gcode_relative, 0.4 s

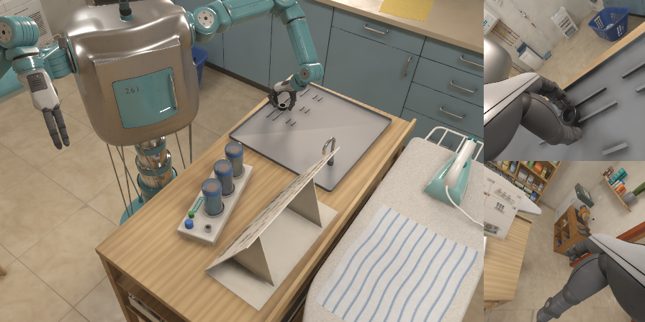R 442 -273 443, 0 0 -100, 100 0 0, 96, tips 15 -12 123, 21 106 124, 4 106 125. L 147 513 21, 0 0 -100, 81 59 0, 45, tips 15 -17 124, 24 -77 126, 7 -77 126. Base. Camera 1342 -221 1142, -63 29 -72, 43 90 0

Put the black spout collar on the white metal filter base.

T2 G91 G1 X0.0 Y0.0 Z0.0 A0.0 B0.0 C0.0 S12.6
T2 M100 (thumb) 0.0 -8.9 -0.3
T2 M100 (index) 0.0 9.7 0.0
T2 M100 (middle) 0.0 8.0 -0.2
